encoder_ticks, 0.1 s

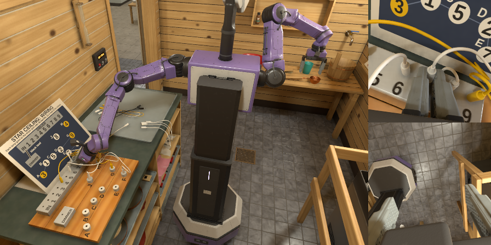R joints 156 -15 -54 116 52 -77 -43, 349 -473 360, 0 0 -100, 0 -100 0, 94. L joints 103 119 -73 65 -64 75 -127, -418 648 85, -18 71 -68, 97 24 0, 10. Torso joints 837. Base. Camera -1125 -88 1023, 76 19 -62, 25 -97 1
3827,1878,1429,3366,2644,1176,1556,94,3224,3397,1223,2792,1325,2897,603,10,837,0,0,2048

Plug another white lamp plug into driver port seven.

3828,1876,1429,3368,2644,1176,1557,94,3230,3404,1225,2781,1324,2885,608,0,837,0,0,2048
